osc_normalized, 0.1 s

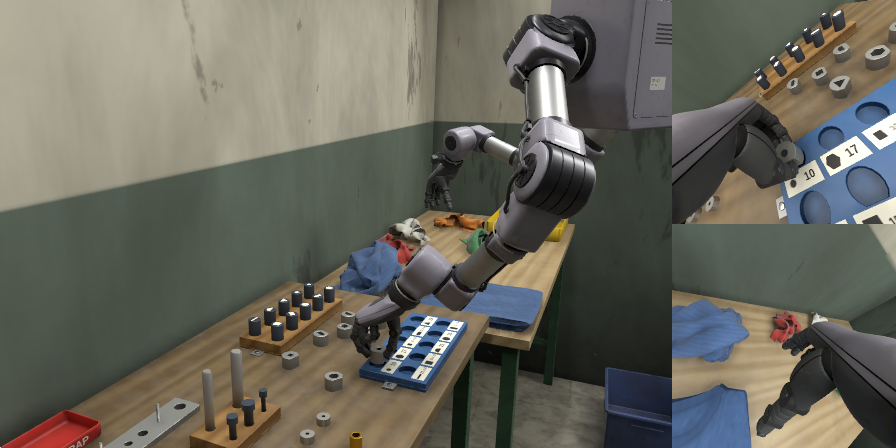R 623 -92 207, -13 -1 -99, 97 -19 -12, 96, tips 15 -12 123, 26 105 124, 5 106 125, -16 106 122, -40 102 103. L 176 481 48, 0 -1 -100, -85 -53 1, 25, tips 15 -25 124, 22 -65 125, 5 -64 125, -12 -42 56, -28 -40 50. Base. Camera -702 1149 585, 82 -53 -24, -54 -84 0

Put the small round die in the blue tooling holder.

[0.000, 0.000, 0.000, 0.000, 0.000, 0.000, -1.00, 0.000, 0.000, 0.000, 0.000, 0.000, 0.000, 0.000, 0.000, 0.000, 0.000, 0.000, 0.000, 0.000, 0.000, 0.000, 0.002, 0.000, -0.025, -0.001, -0.005, 0.001, 0.79, 0.000, 0.000, 0.000, 0.000, 0.000, 0.000, 0.000, 0.000, 0.000, 0.000, 0.000, 0.000, 0.000, 0.000, 0.000, 0.000, 0.000, 0.000]
